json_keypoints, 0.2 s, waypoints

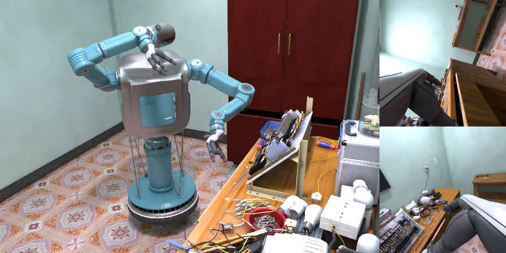R 506 4 1166, 42 68 -59, 83 -56 -5, 96, tips 15 -12 123, 21 106 124, 4 106 125. L 681 149 783, 68 9 -73, -58 67 -45, 72, tips 15 12 123, 16 -106 124, 6 -43 75. Camera 1835 -293 1466, -89 25 -39, 29 96 -6
{"right": {"points": [455.1, -78.2, 1237.6, 457.9, 36.2, 1169.2, 553.9, -28.6, 1163.2], "thumb": [15.0, -12.0, 123.1], "index": [21.2, 105.6, 124.3], "middle": [4.0, 106.3, 125.3]}, "left": {"points": [599.7, 137.3, 871.1, 654.0, 179.4, 762.5, 707.6, 117.7, 804.1], "thumb": [15.2, 12.3, 123.0], "index": [15.7, -105.5, 123.8], "middle": [5.7, -43.3, 74.9]}}

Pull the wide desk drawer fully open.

{"right": {"points": [455.2, -78.5, 1237.5, 457.9, 36.0, 1169.3, 554.0, -28.8, 1163.1]}, "left": {"points": [635.5, 111.3, 867.0, 665.5, 160.0, 752.2, 736.5, 116.0, 787.9], "thumb": [15.1, 11.9, 123.1], "index": [15.8, -105.6, 124.2], "middle": [5.7, -43.3, 74.8]}}
